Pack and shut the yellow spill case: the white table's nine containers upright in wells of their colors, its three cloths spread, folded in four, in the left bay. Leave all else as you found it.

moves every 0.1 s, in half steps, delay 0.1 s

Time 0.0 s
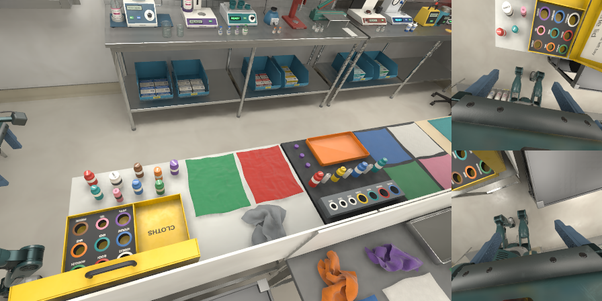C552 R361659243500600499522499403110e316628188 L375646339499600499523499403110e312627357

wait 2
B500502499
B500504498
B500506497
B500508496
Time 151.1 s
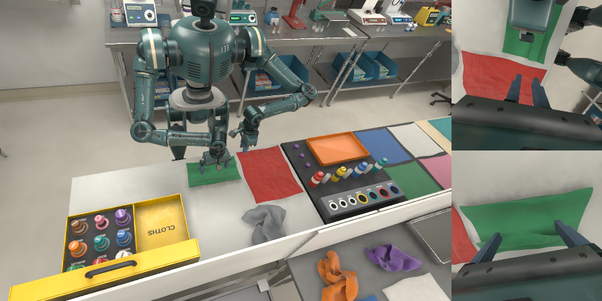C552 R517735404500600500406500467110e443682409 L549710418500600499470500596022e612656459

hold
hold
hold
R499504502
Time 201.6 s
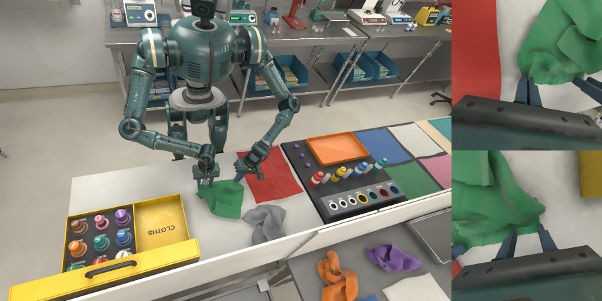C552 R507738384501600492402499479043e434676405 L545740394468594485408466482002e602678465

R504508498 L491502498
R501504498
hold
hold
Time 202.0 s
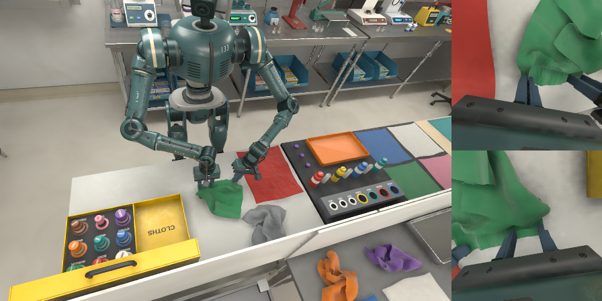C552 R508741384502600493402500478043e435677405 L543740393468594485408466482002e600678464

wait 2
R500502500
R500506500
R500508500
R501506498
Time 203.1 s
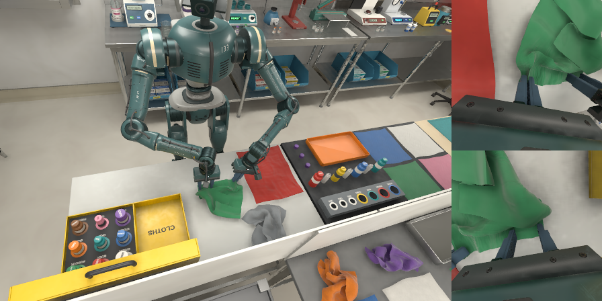C552 R508742383502600492402500479042e435677406 L543740393468594485408466482002e600678464

R499506502
hold
hold
R500506500500500500492
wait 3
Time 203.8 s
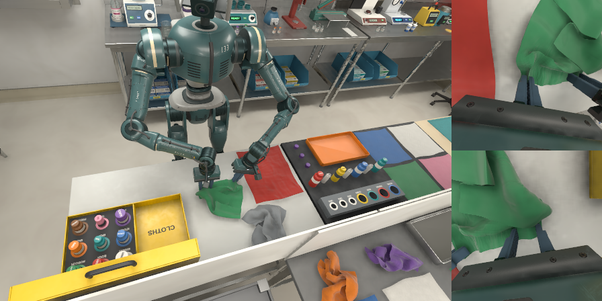C552 R508742383502600492402501479035e435677406 L543740393468594485408466482002e600678464

R499508502502500501496
hold
R497506500
hold
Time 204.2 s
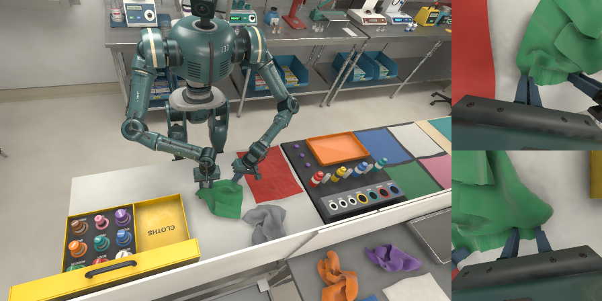C552 R508742383502600493402500479031e435677406 L543740393468594485408466482002e600678464

R497506500499500502493
hold
R499508502
hold
R499506502500500500496
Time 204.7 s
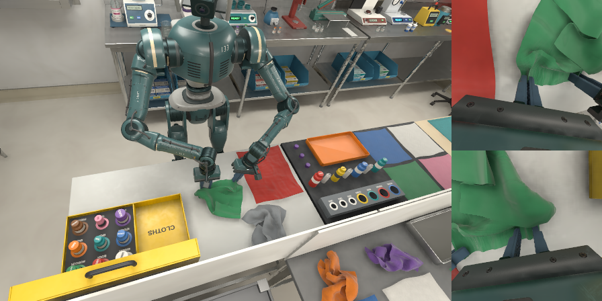C552 R508742383502600492402500479024e435677406 L543740393468594485408466482002e600678464

hold
R496508502
hold
R497508500502500501494
hold
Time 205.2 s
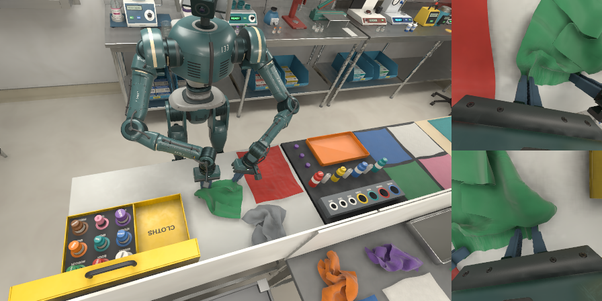C552 R508742383502600492402501479020e435677406 L543740393468594485408466482002e600678464

hold
R497506500
R497506500500500500496
hold
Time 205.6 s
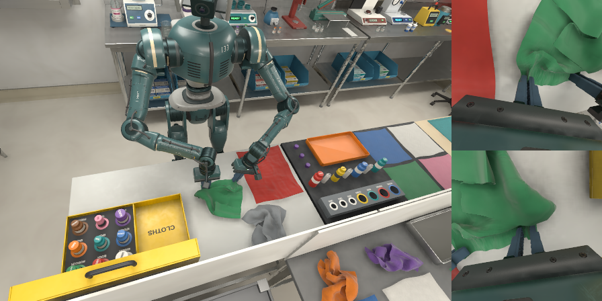C552 R508742383502600493402500479014e435677406 L543740393468594485408466482002e600678464

hold
R499508502
R499508502500500503496
hold
R499506502500500500503
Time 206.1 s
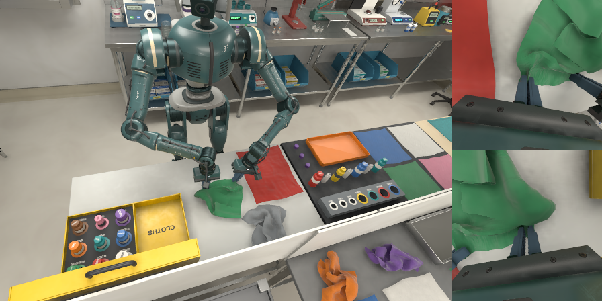C552 R508742383502600493402500479005e435677406 L543740393468594485408466482002e600678464

hold
R499506502500500500495
R499508502
hold
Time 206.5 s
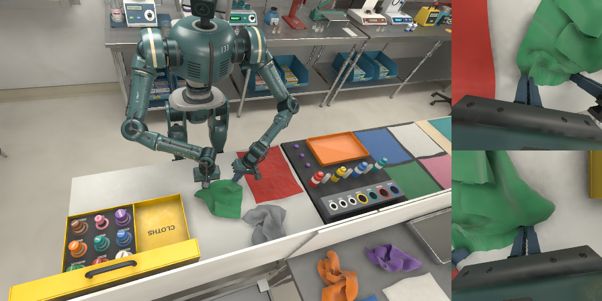C552 R508742383502600492402500479005e435677406 L543740393468594485408466482002e600678464

hold
R499506502
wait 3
R500490500501498496500 L500484497500498497500
R498472499502496491500 L500466494500496494500
R498448493502494488500 L501446493501492490500
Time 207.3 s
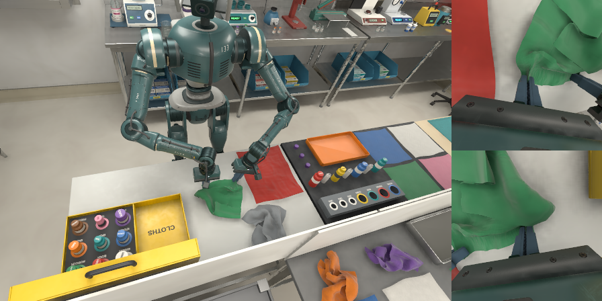C552 R508742383502600492402500478002e434677406 L543740393469594485408466482002e601678463

R498430490502494486500 L500434494502490488500
R498422490503494484500 L498426493502490488500
R495424493503494484500 L498426493502492488500
R494424498503496487500 L498426499502494488500
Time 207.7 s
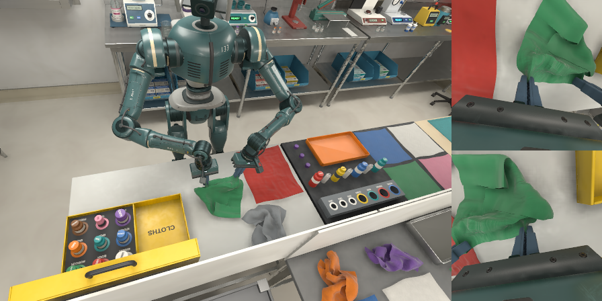C552 R508727382514599494404512474002e428673404 L543726392477596484407474475002e601673459

R494424500501496490500e475470489 L497426503499494492500e504466477
R495424506496498492500e481468489 L495426506497496495500
R492424509494500495500 L495426509495498496500
R491426511494500498500 L492426512494498498500
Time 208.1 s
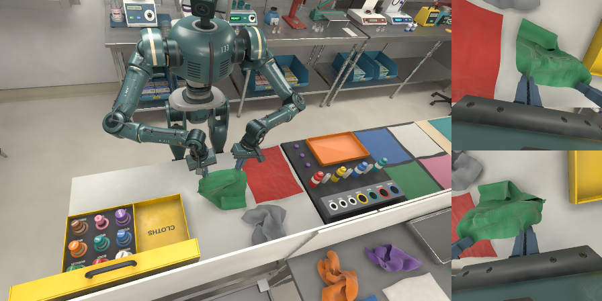C552 R507711382522597495406520471002e422667402 L542709392484597483406479472002e602666455

R491426511496502499500 L492428512494498498500
R492424512496502499500 L492428512496498499500
R491426511496502499500 L492428512496498499500
R490426512496500499500 L492426512494498498500
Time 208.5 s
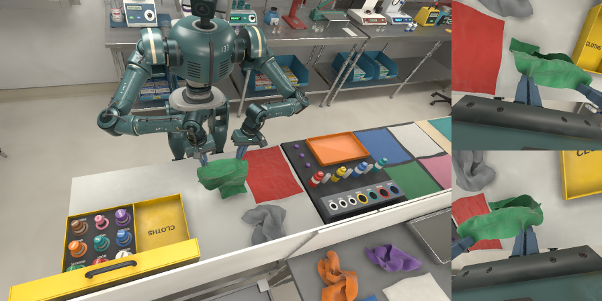C552 R505696384523597491406520471002e420661400 L540695394486597479406480471002e603661452

R490426512494500498500 L491426511494500498500
R492426512494502498500 L491426511496500499500e498456480
R492426512496502499500e503458487 L491428514496498499500e507438482
R492424512496500499500e497440485 L491428514494498498500e507432485
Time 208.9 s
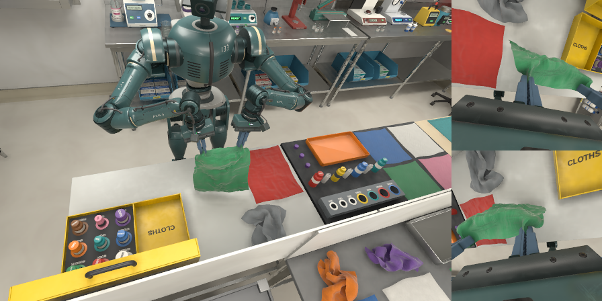C552 R502678387525596486406520471002e420655398 L538677397487596474406479472002e603653449

R491428511496500499500e490430487 L492430512e506432490
R492444509496500499500e488438492 L495446509498500499500e505446494
R496462507e493460496 L496464505498500499500e503460497
R500482503 L499484502e504476501
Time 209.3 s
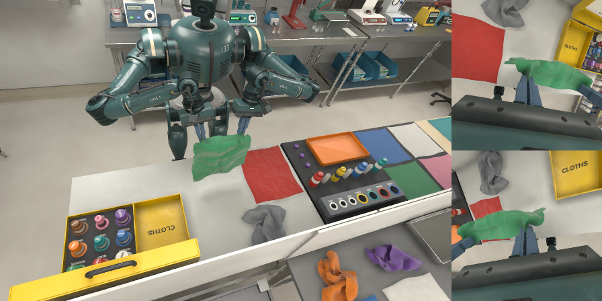C552 R501664389525595483406520471002e419642395 L537663400488595471406480471002e605640446

L500496500e500490500
hold
L500500500
hold
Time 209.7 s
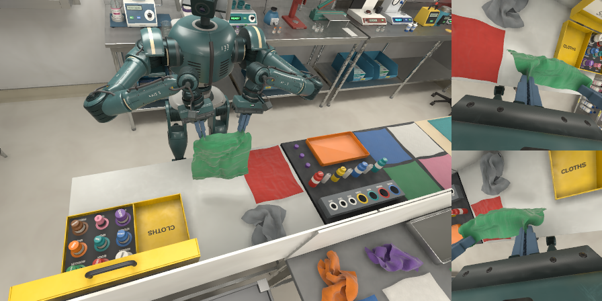C552 R501661390525595483406520471002e419639395 L536660400488595471406480472002e605636446

hold
hold
hold
hold
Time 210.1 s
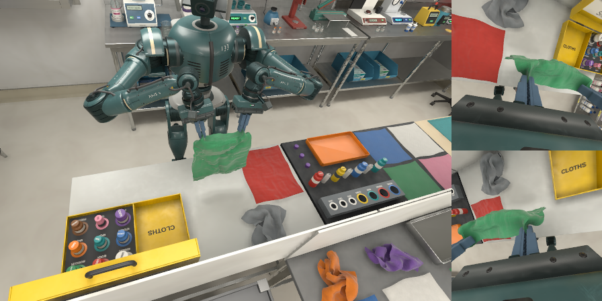C552 R501661390525595483406520471002e419639395 L536660400488595471406480472002e605637446

hold
hold
hold
hold
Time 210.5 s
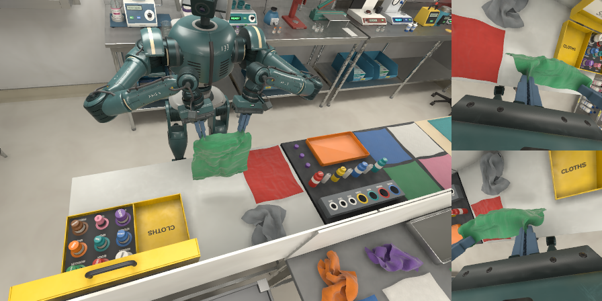C552 R501661390525595483406520471002e419639395 L536660400488595471406480472002e605637446

hold
hold
hold
hold
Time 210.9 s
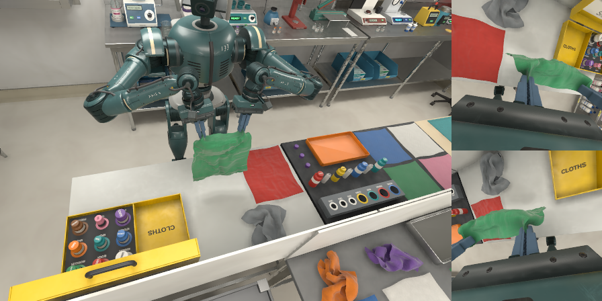C552 R501661390525595483406520471002e419639395 L536660400488595471406480472002e605637446

hold
hold
hold
hold
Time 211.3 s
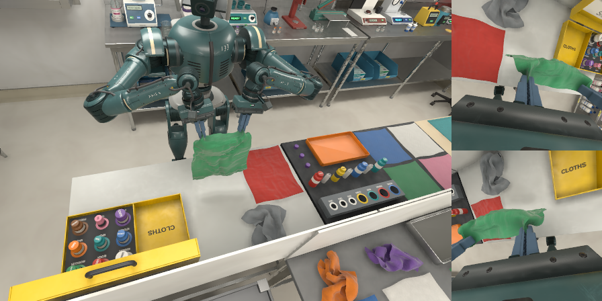C552 R501661390525595483406520471002e419639395 L536660400488595471406480472002e605637446

hold
hold
hold
hold
